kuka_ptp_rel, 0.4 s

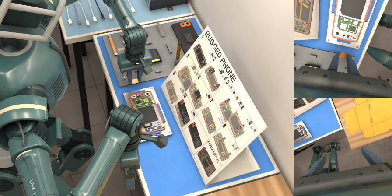R joints 104 81 -73 128 -68 113 -128, 300 -328 253, 0 0 -100, 0 -100 0, 110. L joints 76 41 -86 118 79 -90 -5, 379 133 48, 0 0 -100, -99 -16 0, 24. Torso joints 341. Base. Camera 233 -949 1360, 11 60 -79, 99 -14 2

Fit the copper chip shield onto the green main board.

L: PTP_REL {A1 -0.36, A2 -12.17, A3 -0.15, A4 -6.34, A5 -1.06, A6 -1.31, A7 5.63}
L: GRIP(20.7)
